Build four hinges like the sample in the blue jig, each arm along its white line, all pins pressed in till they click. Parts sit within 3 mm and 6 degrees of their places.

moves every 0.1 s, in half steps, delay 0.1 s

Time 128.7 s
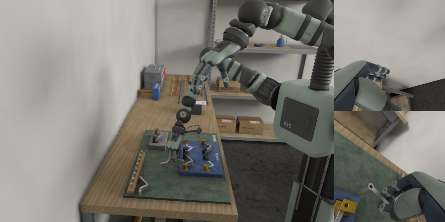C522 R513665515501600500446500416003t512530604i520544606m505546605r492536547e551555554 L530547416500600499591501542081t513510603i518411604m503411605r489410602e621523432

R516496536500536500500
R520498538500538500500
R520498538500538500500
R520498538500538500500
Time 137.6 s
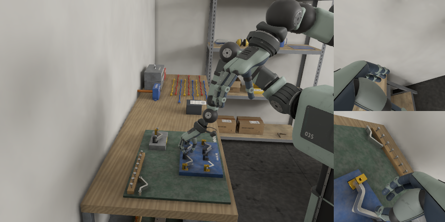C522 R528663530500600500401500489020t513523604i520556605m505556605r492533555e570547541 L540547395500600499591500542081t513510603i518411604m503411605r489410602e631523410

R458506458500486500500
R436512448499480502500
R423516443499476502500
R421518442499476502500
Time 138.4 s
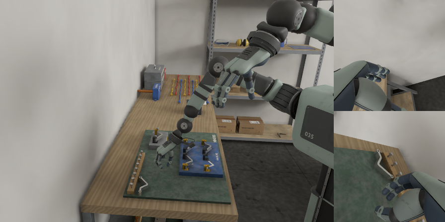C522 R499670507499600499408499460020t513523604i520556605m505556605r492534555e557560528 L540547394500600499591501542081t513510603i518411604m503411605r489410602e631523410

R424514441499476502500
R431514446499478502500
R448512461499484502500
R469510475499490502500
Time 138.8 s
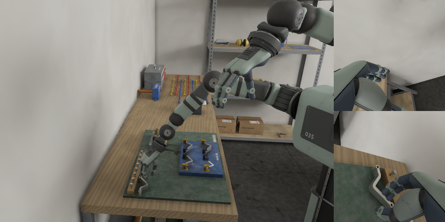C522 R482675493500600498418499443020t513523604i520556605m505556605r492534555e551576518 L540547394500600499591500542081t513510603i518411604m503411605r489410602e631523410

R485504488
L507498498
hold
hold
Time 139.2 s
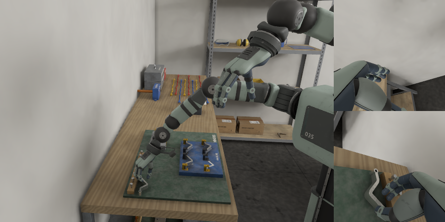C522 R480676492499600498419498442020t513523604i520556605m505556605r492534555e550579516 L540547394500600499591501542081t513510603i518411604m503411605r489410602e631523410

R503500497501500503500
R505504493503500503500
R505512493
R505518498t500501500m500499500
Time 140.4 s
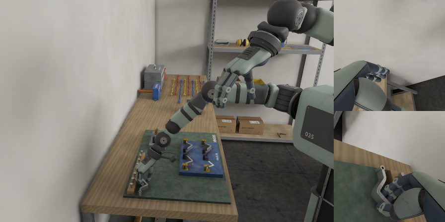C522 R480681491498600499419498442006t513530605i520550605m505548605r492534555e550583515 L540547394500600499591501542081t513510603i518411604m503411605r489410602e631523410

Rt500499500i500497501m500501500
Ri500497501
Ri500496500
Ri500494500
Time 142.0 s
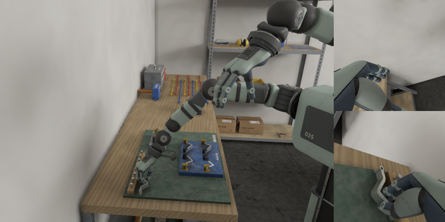C522 R481678491498600499419498442003t513531605i520546606m505547605r492534550e550581515 L540547394500600499591500542081t513510603i518411604m503411605r489410602e631523410

R553430523500504500500
R579448534500504500500r500501499
R594474540501504498500
R598490542501506498500
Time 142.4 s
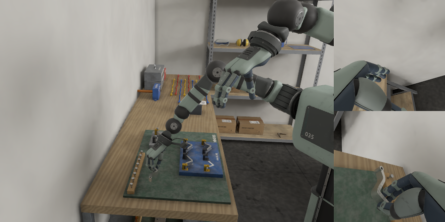C522 R493665497497600499417497444003t513531605i520546606m505547605r492534548e554563521 L540547394500600499591500542081t513510603i518411604m503411605r489410602e631523410

R598498542501506498500e528466545
R596500541500504500500r500501499
R599500542500504500500
R600498540499506497500
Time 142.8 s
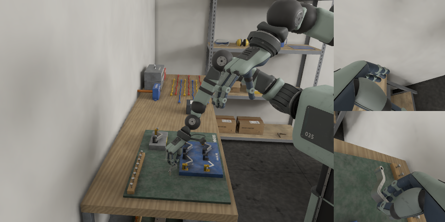C522 R514665507497600500415498447003t513531605i520546606m505547605r492535547e561554531 L540547394500600499591500542081t513510603i518411604m503411605r489410602e631523410

R599498542499506497500
R599500542500506500500
R599500542500504500500
R598500542501504498500
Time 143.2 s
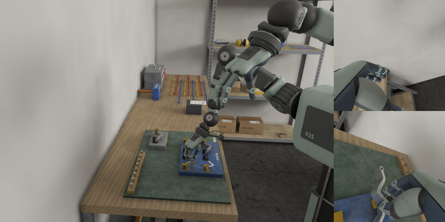C522 R535665517498600500413498452003t513531605i520546606m505547605r492535547e568551541 L540547394500600499591500542081t513510603i518411604m503411605r489410602e631523410

R597502543501506498500
R595506543500506500500
R585514535500504500500
R563524526500502500500m499494497r499501500
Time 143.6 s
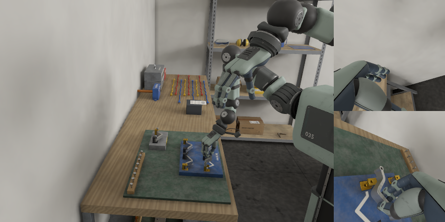C522 R555666526499600500410499455003t513531605i520546606m505547605r492535547e575552551 L540547394500600499591500542081t513510603i518411604m503411605r489410602e631523410

R539532517
R519534507
R506528500
R503520499
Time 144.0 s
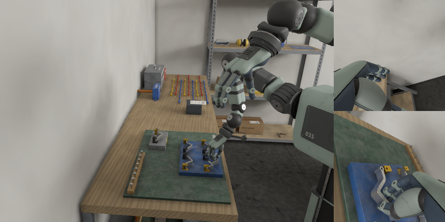C522 R562673530499600500410499456003t513531605i520546606m504546605r491536547e577561560 L540547394500600499591500542081t513510603i518411604m503411605r489410602e631523410

R503510499500502500500
hold
hold
hold
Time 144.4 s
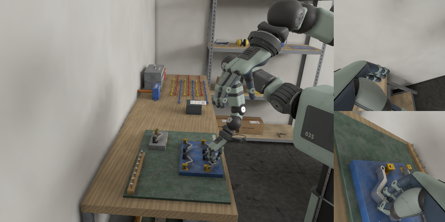C522 R562675530499600500410499457003t513531605i520546606m504546605r491536547e578564561 L540547394500600499591501542081t513510603i518411604m503411605r489410602e631523410

hold
hold
hold
R502500501
hold
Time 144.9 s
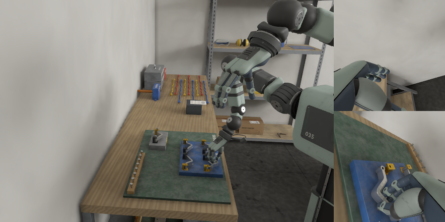C522 R562675530499600500410499457003t513531605i520546606m504546605r491536547e578564561 L540547394500600499591500542081t513510603i518411604m503411605r489410602e631523410

R503500499
hold
hold
R497500501500496500500
R491500501500494500500
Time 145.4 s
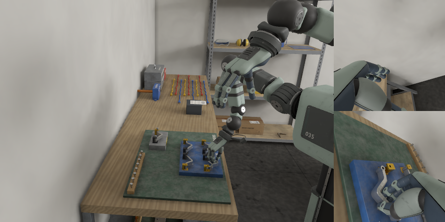C522 R562675530499600500410499456003t513531605i520546606m504546605r491536547e577564561 L540547394500600499591501542081t513510603i518411604m503411605r489410602e631523410

R484500502
R480500501500498500500
R483500500e501498498
R487500499t500508497i499496498m500497498e504498501
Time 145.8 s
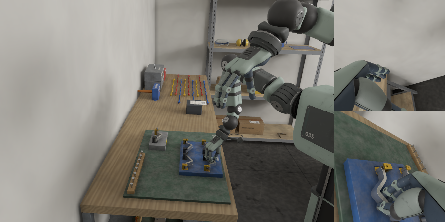C522 R558675530499600500411499454003t513531605i520546606m504546605r491536547e577563560 L540547394500600499591501542081t513510603i518411604m503411605r489410602e631523410

R494498500t500503499i500499499m500499499
Rt501500500i500501500m500501500
Rt500499500
Ri500501500m500501500
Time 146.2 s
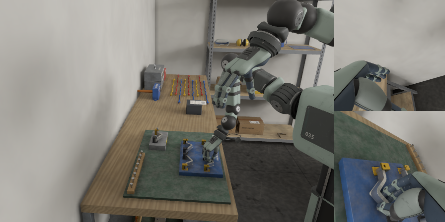C522 R557675530499600500411499454007t513528605i521548606m504548605r491536547e577562560 L540547394500600499591500542081t513510603i518411604m503411605r489410602e631523410

Rt500499500i500501500m500501500
Rt500497500i500503500m500503500
Rt500494500i500508500m500507501r500499502
Rt500495500r501498505
Rt500498500i499504500r501498506
Rm501501500r500499505
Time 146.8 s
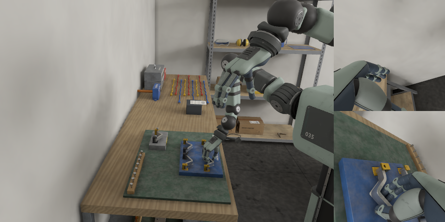C522 R557675530499600500411499454018t513524605i521554606m505554605r491535550e577563560 L540547394500600499591500542081t513510603i518411604m503411605r489410602e631523410

R503496499r500499504
R503482499t500499500i500501500m501501500
R500468500
R489458502
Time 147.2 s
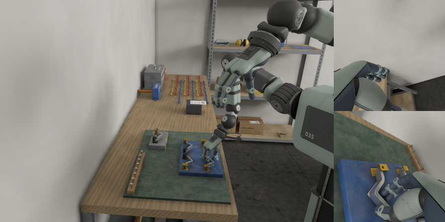C522 R556672530499600500411499454019t513523605i520555606m506555606r492533555e577559558 L540547394500600499591501542081t513510603i518411604m503411605r489410602e631523410

R472456506500502500500
R442468512500506500500
R418486518500510500500
R404496521500510500500
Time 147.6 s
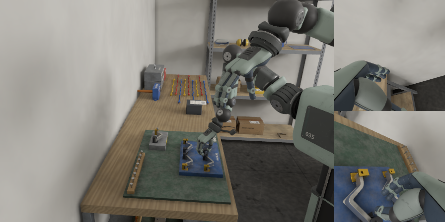C522 R544665532499600500410499457020t513523605i520556606m506555606r492533555e575551551 L540547394500600499591501542081t513510603i518411604m503411605r489410602e631523410

R400498522500510500500
R400498522500510500500
R402496520502512501500
R402496520502512501500
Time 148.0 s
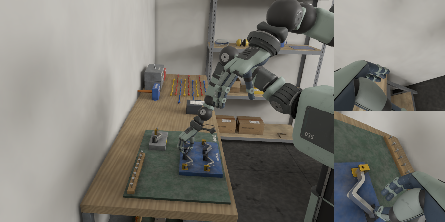C522 R524666537500600500407500463020t513523605i520556606m506555606r492533555e572553548 L540547394500600499591500542081t513510603i518411604m503411605r489410602e631523410

R402496520500510500500
R402496520500510500500
R402496522500510500500
R402498522500510500500
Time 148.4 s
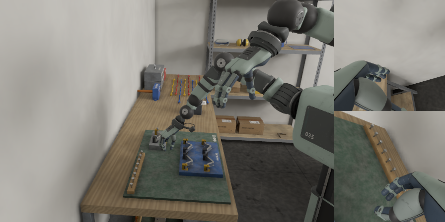C522 R499666541500600500404500471020t513523605i520556606m506555606r492533555e565561545 L540547394500600499591501542081t513510603i518411604m503411605r489410602e631523410

R402498522501512503500
R404502521501510503500
R413510520502510501500
R436516516
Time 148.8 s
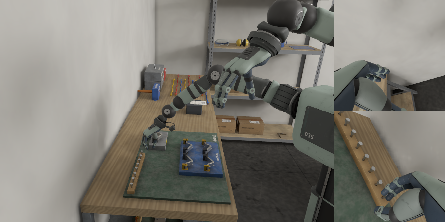C522 R480667545501600500402501478020t513523605i520556606m506555606r492533555e559572542 L540547394500600499591501542081t513510603i518411604m503411605r489410602e631523410

R460516508501504503500
R483508504
hold
hold
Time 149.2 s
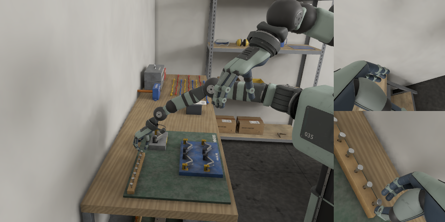C522 R472671547501600500402501481020t513523605i520556606m506555606r492533555e556586538 L540547394500600499591500542081t513510603i518411604m503411605r489410602e631523410

hold
hold
hold
hold
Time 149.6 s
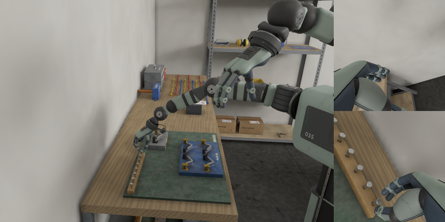C522 R472670547500600500402500481020t513523605i520556606m506555606r492533555e556586538 L540547394500600499591501542081t513510603i518411604m503411605r489410602e631523410

R505496498
hold
hold
hold
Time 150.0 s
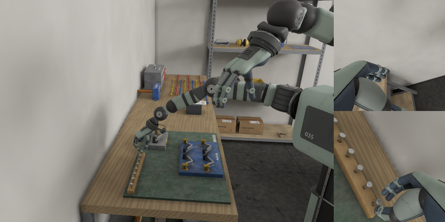C522 R472670547500600500402500481020t513523605i520556606m506555606r492533555e556585538 L540547394500600499591501542081t513510603i518411604m503411605r489410602e631523410

R503496497
R503500497
R503508497
R503514497497502501500t500505500i500495500m500496500
R504518500t500507500i500494500m500494500
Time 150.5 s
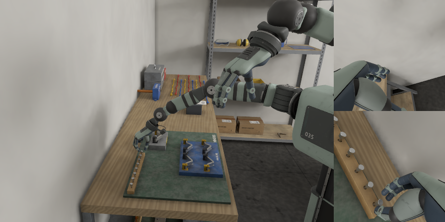C522 R472672547500600500402500481019t513524605i520555606m506555606r492533555e556588538 L540547394500600499591500542081t513510603i518411604m503411605r489410602e631523410

R504512500i500493500
Rt500503499i500498499m500499499
R505498498t500507498i500496499m499497499
Rt500511497i499494498m499495498r500500498
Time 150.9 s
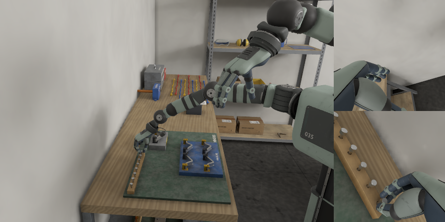C522 R472674547500600499402500482008t513529605i520549605m506550605r492533555e556590538 L540547394500600499591500542081t513510603i518411604m503411605r489410602e631523410

hold
Rt501509497m500495498r500500497
hold
Ri499495498r500500498
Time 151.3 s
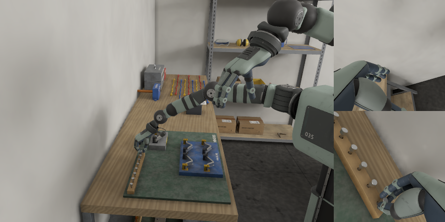C522 R472675547500600499402500481004t513532604i520548605m505549605r492533552e556590538 L540547394500600499591501542081t513510603i518411604m503411605r489410602e631523410

Rr500500498
R503488497
R503474497m500495498r500500498
R508456497
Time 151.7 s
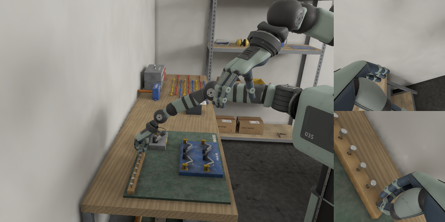C522 R472672547500600499402500481004t513532604i520548605m505548605r492533550e556588538 L540547394500600499591500542081t513510603i518411604m503411605r489410602e631523410

R515440499t501509497r500501498
R534442500
R562462500
R585482502
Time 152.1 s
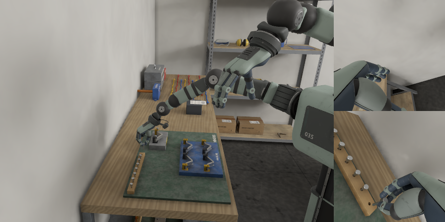C522 R477663547499600499402499482004t513531604i520548605m505548605r492534549e558576540 L540547394500600499591500542081t513510603i518411604m503411605r489410602e631523410

R599492504r500501499e541438537
R606496502
R609498501498500499500
R606498502t501510496i499494498r500501499
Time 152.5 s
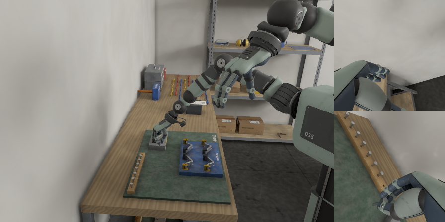C522 R501661549499600499402499482004t513531604i520548605m505548605r492535548e569558549 L540547394500600499591500542081t513510603i518411604m503411605r489410602e631523410

R609498501499500502500m500494497
R606496502
R606496504t501510497e515470493
R607498505e501476481
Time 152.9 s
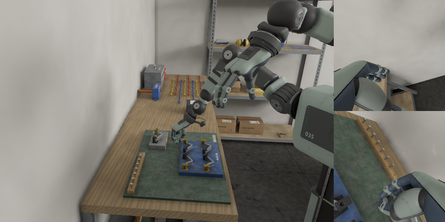C522 R524660550498600499402498482004t513531604i521547605m506548605r492536547e576550551 L540547394500600499591500542081t513510603i518411604m503411605r489410602e631523410

R606498504t501509497i498495498m499495498e501486487
R604498503498500499500t501510497e500496496
R599496504497500501500e499504504
R584500504
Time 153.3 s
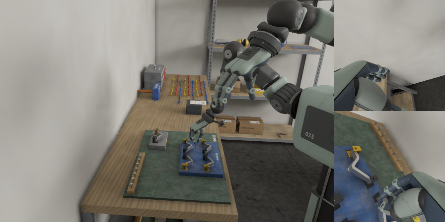C522 R543660551498600499402498483004t513531604i520548605m505548605r492536547e576548549 L540547394500600499591500542081t513510603i518411604m503411605r489410602e631523410

R559504501
R532504499500500500500
R513502499
hold
